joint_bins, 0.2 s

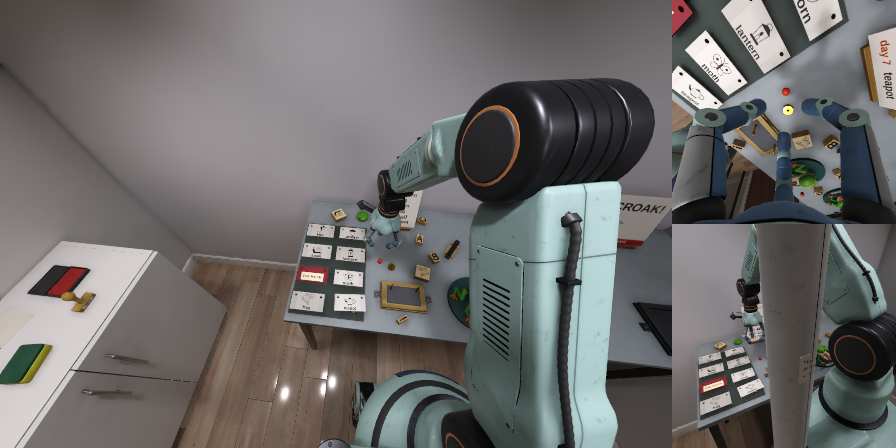R joints -14 33 107 -2 36 77, 469 116 140, 0 -1 -100, 48 -88 1, 47, tips 0 -31 146, 27 16 146, -27 16 147. Torso joints 324. Base. Camera 41 218 768, 61 7 -79, 11 -99 0

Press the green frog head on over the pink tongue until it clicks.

126 149 84 128 150 133 84 128 128 128 128 128 128 128 128 128 128 128 128 128
